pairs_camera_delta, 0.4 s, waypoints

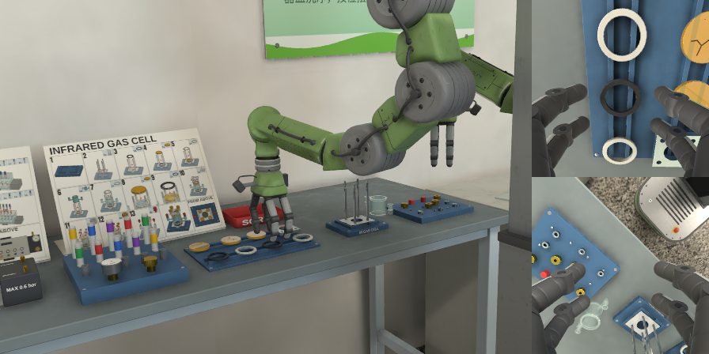R 449 -49 1455, 5 98 21, -30 22 -93, 65, tips 18 -41 147, 18 40 147, -18 40 147, -18 -41 146. L 13 129 1360, 5 98 21, -45 -17 88, 64, tips 18 40 147, 18 -40 146, -18 -40 146, -18 40 146. Base. Camera 467, -5 -98 -21

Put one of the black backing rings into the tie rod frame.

R: position x=+0 y=+0 z=+0 grip=+1 thumb thumb_x=+0 thumb_y=+0 thumb_z=+0 index index_x=+0 index_y=+0 index_z=+0 middle middle_x=+0 middle_y=+0 middle_z=+0 ring ring_x=+0 ring_y=+0 ring_z=+0 | L: position x=+3 y=+26 z=+6 rotation rx=+0.4 ry=+0.1 rz=-0.3 grip=-16 thumb thumb_x=+0 thumb_y=-8 thumb_z=-1 index index_x=+0 index_y=+9 index_z=+0 middle middle_x=+0 middle_y=+9 middle_z=+0 ring ring_x=+0 ring_y=-9 ring_z=+0 | base forward=+0 left=+0 turn_left=+0.0
